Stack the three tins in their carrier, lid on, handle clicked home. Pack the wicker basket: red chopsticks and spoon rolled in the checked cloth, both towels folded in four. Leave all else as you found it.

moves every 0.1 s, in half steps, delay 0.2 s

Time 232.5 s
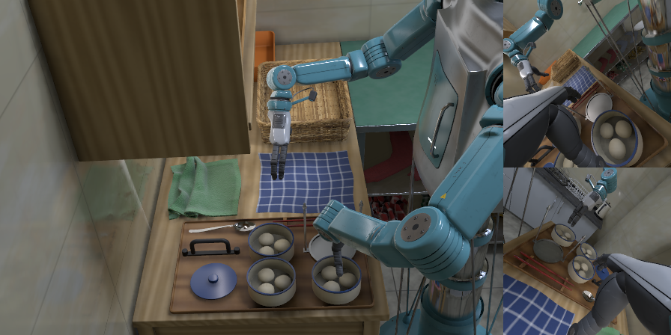C539 R505759581500600500480500402096t515467609i521626610m504626612e574712624 L532766504500600500497500400096t515532610i521374611m504373612e560684425

Re494536512 Le497522485
Re493536510 Le498524487
Re491536509 Le498524487
Re491536509 Le498524487
Re490534510 Le496524488
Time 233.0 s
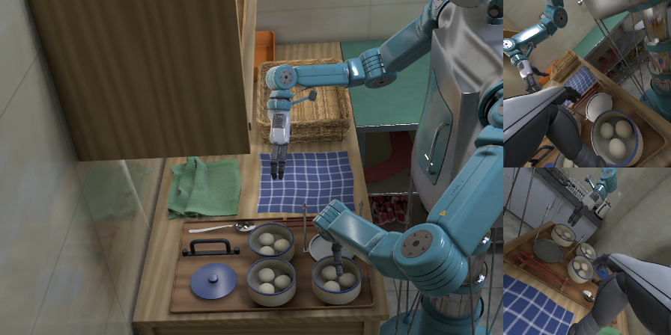C539 R505759581500600500480500402096t515467609i521626610m504626612e573721627 L532766504500600500497500400096t515532610i521374611m504373612e559690422

Re490534510 Le496524488
Re489534508 Le497524490
R500500500e487534507 Le497524490
Re487534507 Le496524491
Re486534508 Le496524491
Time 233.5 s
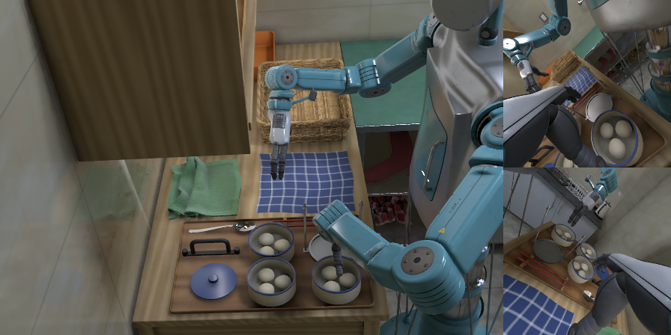C539 R505758581500600500480500402096t515467609i521626610m504626612e570730630 L532766504500600500497500400096t515532610i521374611m504373612e559697419

Re483534507 Le496526491
Re482534506 Le496526491
Re484530504 Le495524494
R500502500e488524504 Le496518495
Re490518503 Le496514495
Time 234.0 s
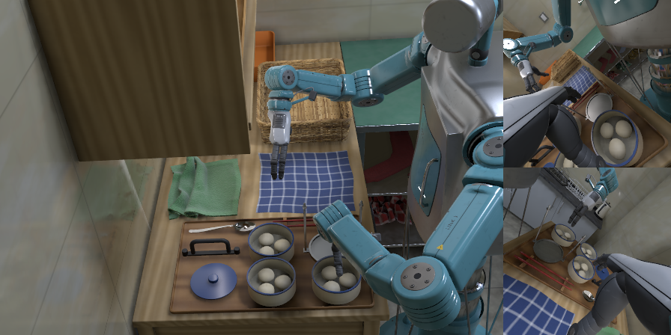C539 R505759581500600500480500402096t515467609i521626610m504626612e566739631 L532766504500600500497500400096t515532610i521374611m504373612e558703416

Re491514501 L500502500e498514497
Re493512500 Le498512497
R500502500
Re496508501 L500502500e497506500
hold
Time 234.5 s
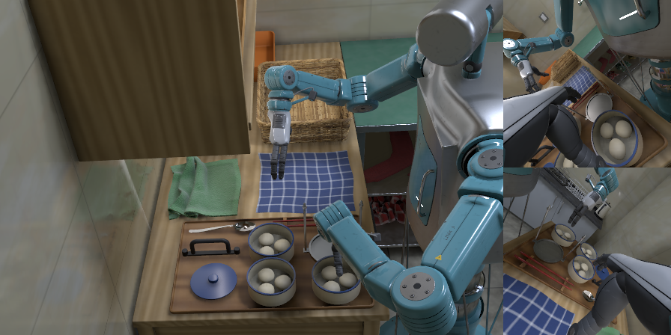C539 R505759582500600500480500402096t515467609i521626610m504626612e564743632 L532766504500600500497500400096t515532610i521374611m504373612e557706415

hold
hold
hold
L501524502t500499502i500502502m500502502
L502546503t500498502i500503502m500502501
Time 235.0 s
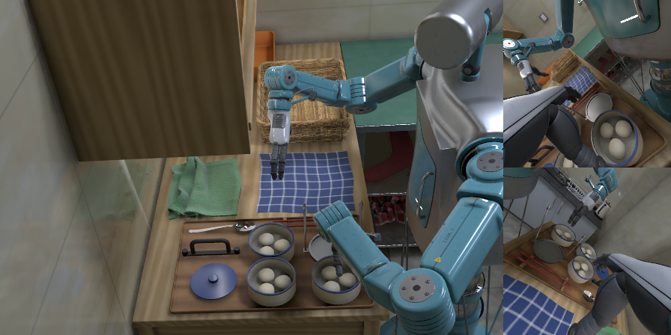C539 R505759582500600500480500402096t515467609i521626610m504626612e563743632 L532766504500600500497500400096t515532610i521374611m504373612e557707415

L502556503t500492505i500507504m500504502
L502556503t500499500i500501500m500501500
L502556503
L502554503
L503548500
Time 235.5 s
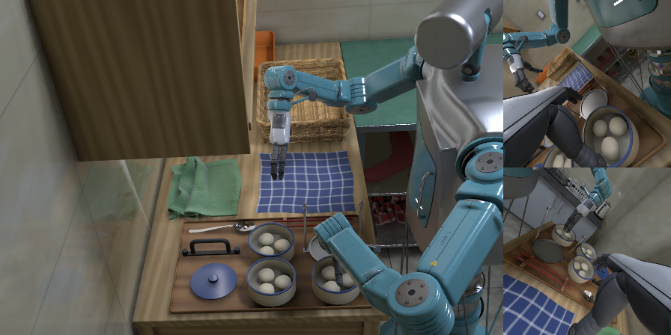C539 R505759582500600500480500402096t515467609i521626610m504626612e563744632 L532778504500600500497500400096t515528613i521378613m504376613e556713417

L500542500t500501500
L500538500
L500534500
L500522500
hold
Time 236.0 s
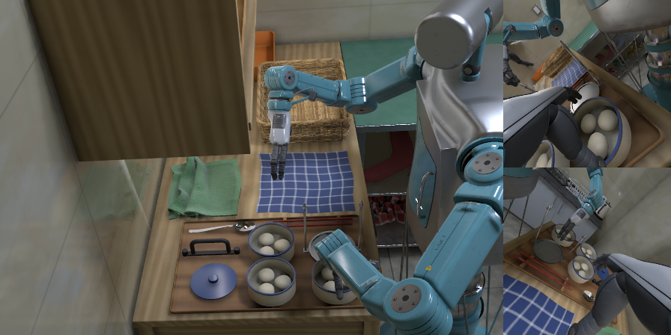C539 R505759582500600500480500402096t515467609i521626610m504626612e563744632 L533790505500600500497500400096t515530612i521376612m504375613e556718419

hold
hold
Lt500494504i500504504m500505505
Lt500489507i500510508m500511508
Lt500489507i500512509m500512509
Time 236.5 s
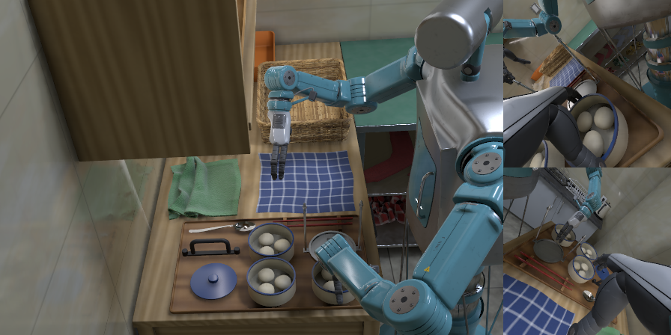C539 R505759582500600500480500402096t515467609i521626610m504626612e563744632 L533792505500600500497500400096t515531612i521376612m504376613e556719420

Lt500499502i500514509m500513508
Lt500506495i500502500m500513505
Lt500500499i500511505m500501500
Lt500495502i500510504
L500504497t500491504m500498498
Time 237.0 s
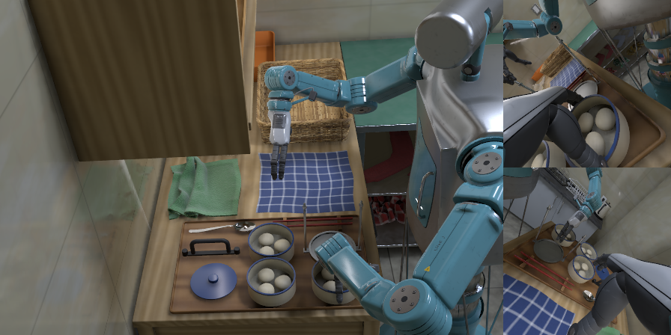C539 R505759582500600500480500402096t515467609i521626610m504626612e563744632 L533791505500600500497500400096t515530614i521385620m504392624e556719420

Lt500492503m500502500
hold
Li499510504
Lt499497501i499512504m500503501
Lt499496502
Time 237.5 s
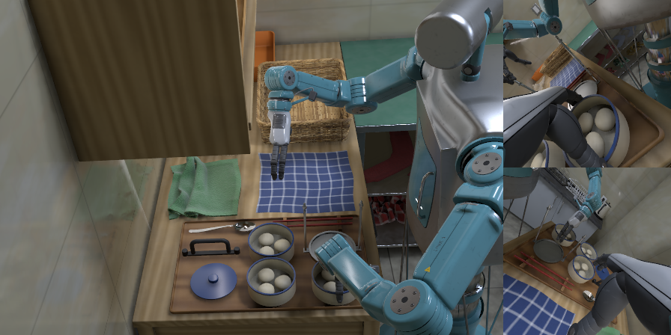C539 R505759581500600500480500402096t515467609i521626610m504626612e563744632 L533791505500600501497501400096t516521617i521385620m504390623e557719419

hold
Lt499493503i500511505m500504501
hold
Lt499491503i499513505
L500502500t499490503i499516505
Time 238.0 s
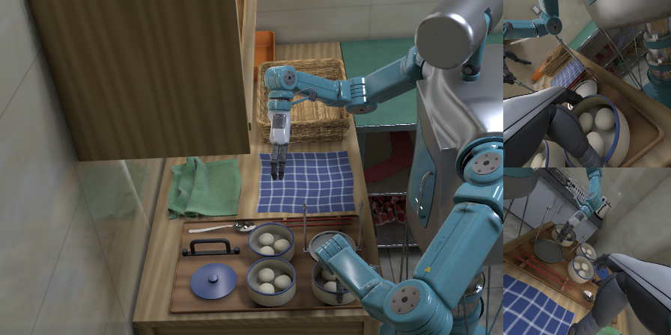C539 R505759582500600500480500402096t515467609i521626610m504626612e563744632 L533791505500600500497500400096t515522618i522385620m504390623e557719419

L500496500t499489504i499517506m501505501
L500490500
L500486500t500487504i499515505m501506501
L500484503
L500480507t500485505i499515505m500507501
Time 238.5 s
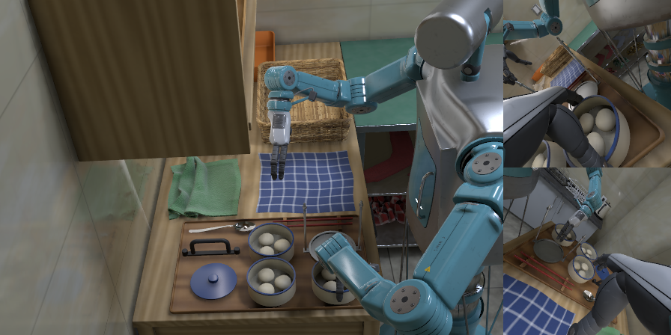C539 R505759582500600500480500402096t515467609i521626610m504626612e563744632 L533790505500600500497500400096t515521618i522388621m504391623e557718419

L500478510
L499476513t499484504i498517505m501509501e490486503
L500480510
Lt499482505i498518505m501510501
Lt499482505i499519506
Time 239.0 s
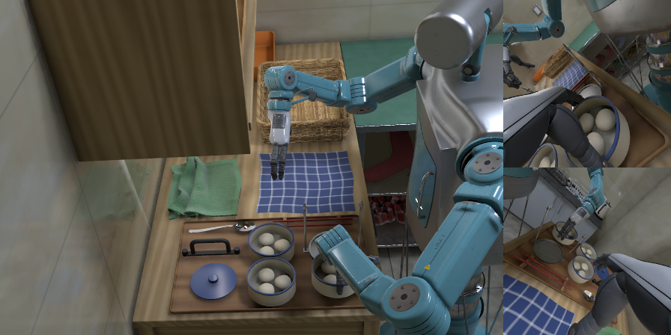C539 R505759582500600500480500402096t515467609i521626610m504626612e563743632 L533785507500600500497500400096t516519619i522387621m504390623e555716420

hold
Lt499479506i498520506m501512502
L500498510
L501498526503500500500t499477506i498521506
L502498540t500475506
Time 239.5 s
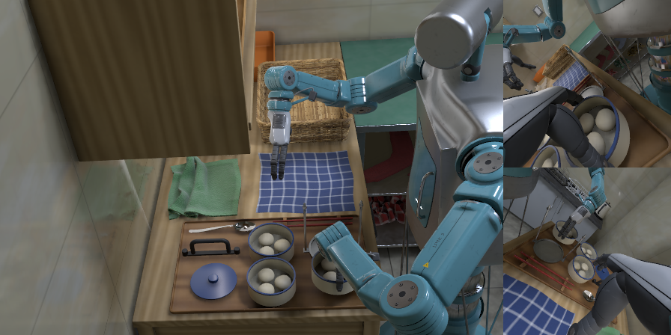C539 R505759582500600500480500402096t515467609i521626610m504626612e563743632 L533784507500600500497500400096t515520619i522388621m504391623e554716420

L502498543503500500500
L502498543503500500500
L502498543504500499500
L502496543
L500496542503500500500
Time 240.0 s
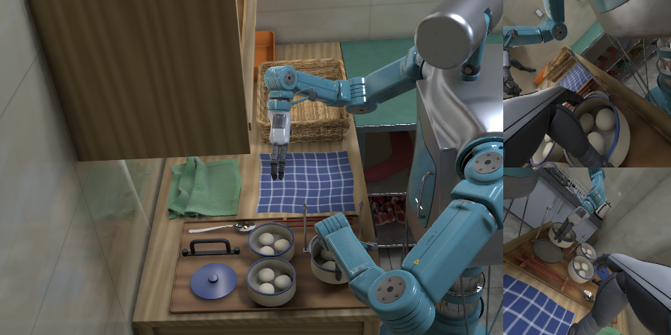C539 R505759582500600500480500402096t515467609i521626610m504626612e563743632 L533784518500600502497502400096t516520619i522388621m504390623e549719427

L501498539503500500500
L501502536
L502502533
L501502532t499476506m501513502
L501502532
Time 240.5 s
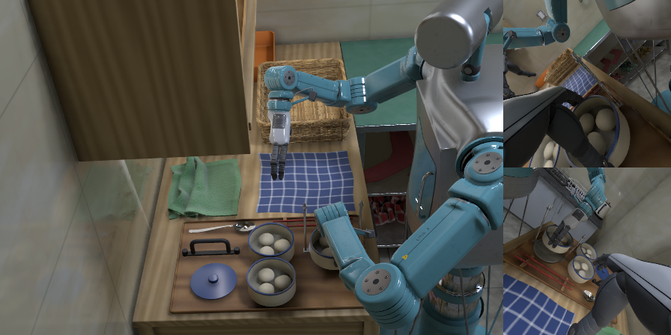C539 R505759582500600500480500402096t515467609i521626610m504626612e563743632 L533784528500600504497504400096t516520619i522388621m504390623e545723435

L501502532
L500502524
L501506512
L501510502e497500502
L500510500
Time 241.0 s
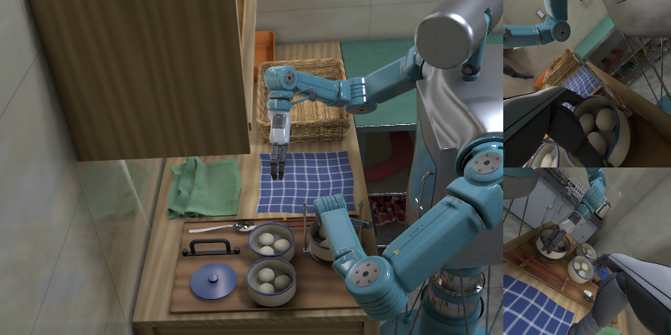C539 R505759582500600500480500402096t515467609i521626610m504626612e563743632 L534785536500600504497504400096t516520619i522388621m504391624e543725440

L498506501
L500502500
hold
hold
hold
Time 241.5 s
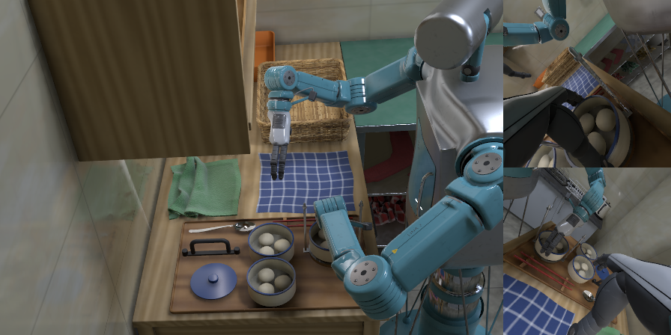C539 R505759582500600500480500402096t515467609i521626610m504626612e563744632 L534787536500600504497504400096t516520619i522388621m504391624e542725441

L500502500
L500506500498500501500
L500508503496500501500t498476506i498520506
L500506503
L500504500
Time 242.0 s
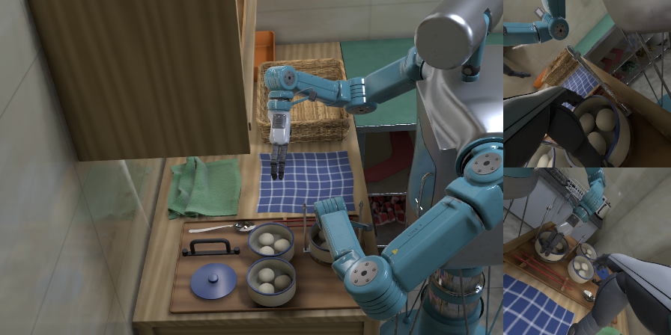C539 R505759582500600500480500402096t515467609i521626610m504626612e563744632 L534788536500600504497504400096t516520619i522388621m504391624e542726441

L499504498
L500506500
hold
L500502500i498519506m502514502
hold
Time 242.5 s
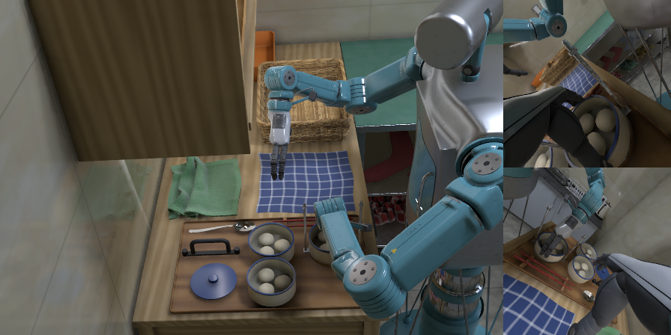C539 R505759582500600500480500402096t515467609i521626610m504626612e563744632 L534789536500600503497503400096t515520619i522388621m504391624e542726442

hold
Lt501487504i499510503m501507501
Lt501500500i500501500m499500500
Lt500501499i500499499m500499499
L500502500t499502498i500499499m500499499
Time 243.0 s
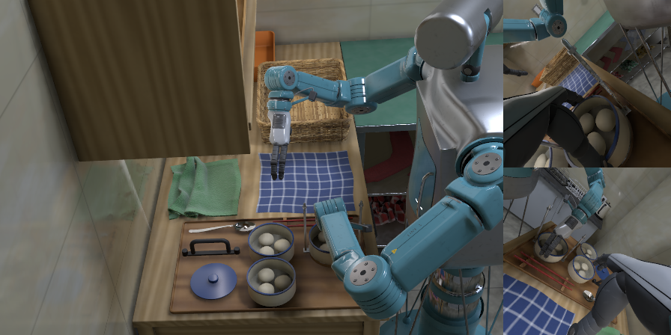C539 R505759582500600500480500402096t515467609i521626610m504626612e563744632 L533790536500600503497503400096t515520619i522387621m504390624e542726442

Lt499502498i500499499m500499498
Lt499503499i500498499m500498499
Lt501508495i499491494m500490493
Lt499510491i499490492m500488491
Lt497506495i499493494m500491493
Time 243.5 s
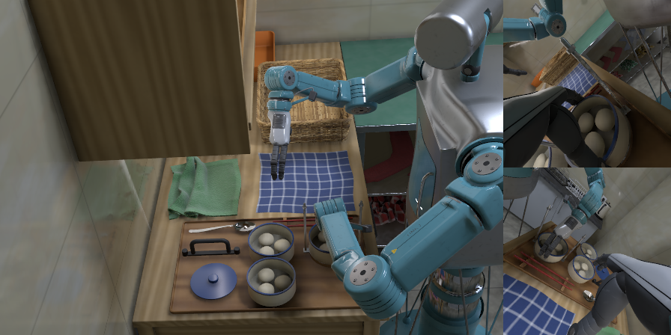C539 R505759582500600500480500402096t515467609i521626610m504626612e563744632 L533790536500600503497503400096t515524617i522384619m504387621e542726442

Lt500501499i500498498
L500490500t501498502
L500474500i500501500
L500462500
L500458500
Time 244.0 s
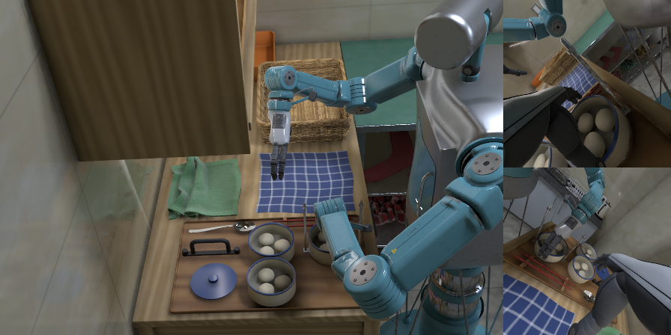C539 R505759582500600500480500402096t515467609i521626610m504626612e563744632 L534788536500600503497503400096t515531612i521376612m504376614e542725441

L499466486
L498480457497498500500
L497490434
L496492429
L496492429500498500500
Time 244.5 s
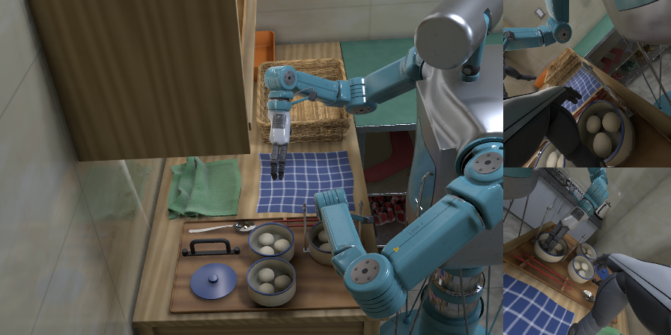C539 R505759582500600500480500402096t515467609i521626610m504626612e563744632 L533780530500600501498501400096t515531612i521376612m504376613e544720434

L496492429497496500500
L496492429
L496490429e538472453
L497492445500498500500e530474463
L499498474
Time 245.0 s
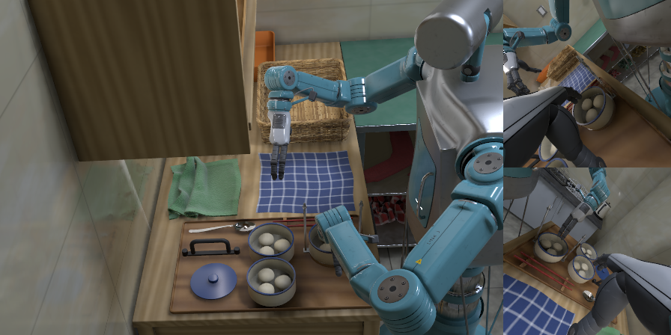C539 R505759582500600500480500402096t515467609i521626610m504626612e563744632 L532778511500600501500501400096t515531612i521376612m504376613e554714419

hold
hold
hold
L481498494499486498500
L463496490500472500500
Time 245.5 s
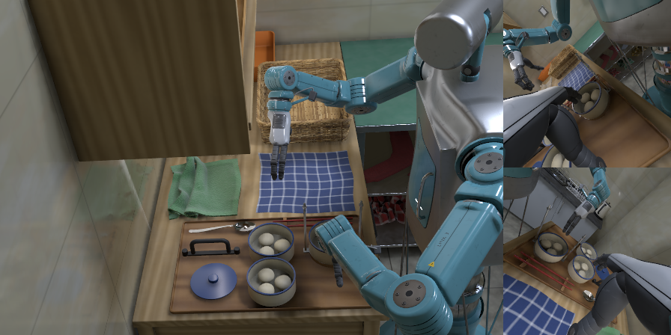C539 R505759582500600500480500402096t515467609i521626610m504626612e563744632 L532778506500600501501501400096t515531612i521376612m504376613e556713417

L453496487500466500500
L455496486500464500500
L456496487498464501500
L456496490498466501500
L453500497500466500500
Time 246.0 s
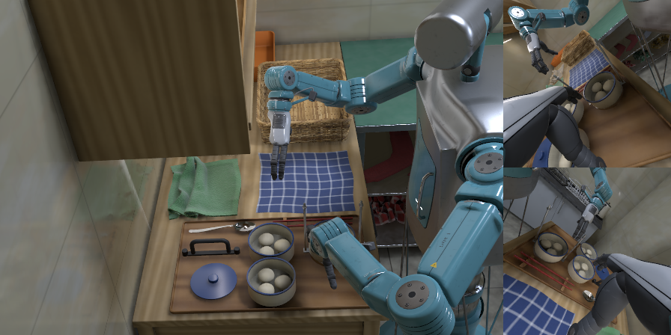C539 R505759582500600500480500402096t515467609i521626610m504626612e563744632 L522777503500600500527500404096t515531612i521376612m504376613e557712416

L452504502500466500500
L454504508500466500500
L453504509501466502500
L453504509501466502500
L453504507500466500500
